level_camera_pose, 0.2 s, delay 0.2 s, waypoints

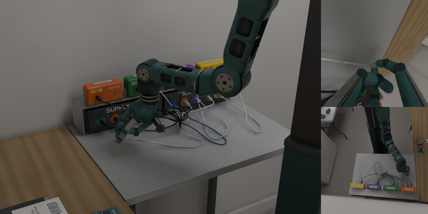R -122 693 1235, -62 77 -14, -75 -64 -17, 20, tips 0 29 106, 12 7 152, -10 6 151. Base. Camera 1563, 0 43 90, 100 0 0
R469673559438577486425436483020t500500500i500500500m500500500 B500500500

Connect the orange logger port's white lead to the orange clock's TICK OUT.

R472666559434575501425434501005t500501501i481488487m518489487
